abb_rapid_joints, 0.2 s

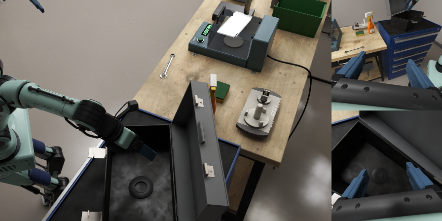R joints -6 10 -51 59 21 69 101, 392 -523 254, 54 -6 -84, 41 -85 33, 87. L joints -1 -17 -32 100 47 91 65, 259 277 295, 40 -85 -34, -91 -36 -18, 94. Torso joints 287. Camera 241 -1130 1139, 23 62 -75, 94 -34 1
T_ROB_R: MoveAbsJ [-5.6,10.3,-51.3,58.5,21.0,69.4,100.8], vmax, fine, tool0;
T_ROB_R: g_MoveTo 87.1;
T_ROB_L: MoveAbsJ [-1.4,-17.0,-32.3,99.7,47.4,90.9,65.1], vmax, fine, tool0;
T_ROB_L: g_MoveTo 94.0;
Set_torso [287.3];

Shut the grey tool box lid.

T_ROB_R: MoveAbsJ [-10.3,1.1,-50.1,67.4,21.7,56.7,109.1], vmax, fine, tool0;
